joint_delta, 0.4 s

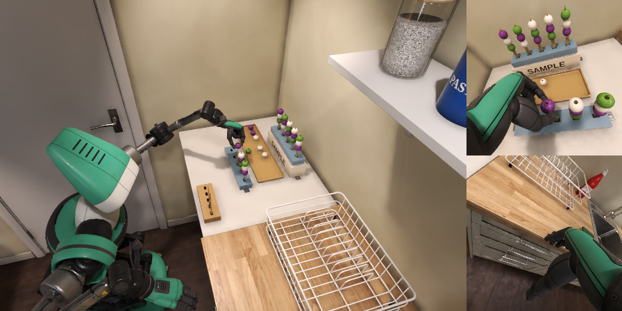R joints 79 118 -25 130 110 -74 26, 401 -356 93, 0 0 -100, 100 0 0, 96, tips 15 -12 123, 21 106 124, 4 106 125, -13 107 122, -28 104 102. L joints 107 54 -50 89 65 -92 57, 656 303 121, 15 -30 -94, -90 -43 -1, 13, tips 15 -25 124, 15 -64 126, 7 -43 65, -10 -41 58, -22 -41 53. Torso joints 101. Base. Camera 541 -723 988, 7 74 -67, 100 -9 0

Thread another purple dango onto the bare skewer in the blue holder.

R500500499501500501500500 L433550479563500569533487t500492499i501509498m500500500r500500500l500500500 B500500500
